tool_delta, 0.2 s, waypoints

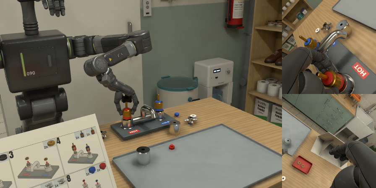R -283 62 1000, 0 100 0, 47 0 -88, 96, tips 15 -12 123, 21 106 124, 4 106 125, -13 107 122, -28 104 102. L -76 465 1076, 0 100 0, -96 0 -29, 28, tips 15 -26 125, 24 -70 126, 6 -69 126, -10 -40 66, -21 -39 59. Camera 1402, -1 34 94, 100 4 0

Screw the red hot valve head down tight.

R501499500500500500500 L499499500500499547484t502481494i498512497m499509496r500500498l501500498
